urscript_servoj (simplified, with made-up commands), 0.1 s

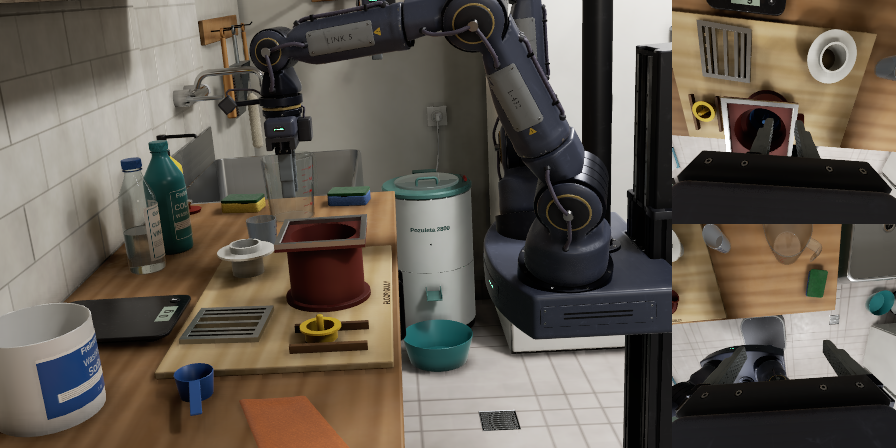R joints -84 15 -86 69 -6 109 -4, 366 -254 363, 0 0 -100, 0 -100 0, 110. L joints -16 28 -8 72 -16 84 11, 518 203 190, 0 0 -100, 0 -100 0, 30. Torso joints 498. Base. Camera 339 1461 491, 8 -96 -28, -99 -6 -8
right: servoj([-1.4577, 0.2531, -1.4943, 1.2082, -0.1026, 1.8992, -0.0643])
right: rq_move(0)
left: servoj([-0.2766, 0.4831, -0.1312, 1.2552, -0.2854, 1.4638, 0.1993])
left: rq_move(185)
set_torso([0.498])
set_base([0.000, 0.000, 0.0000])

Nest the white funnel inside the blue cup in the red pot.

right: servoj([-1.4585, 0.2526, -1.4949, 1.2080, -0.1028, 1.9001, -0.0640])
left: servoj([-0.3054, 0.6423, -0.1175, 1.0356, -0.2713, 1.5370, 0.2287])
left: rq_move(93)
set_base([0.000, 0.000, -0.0003])
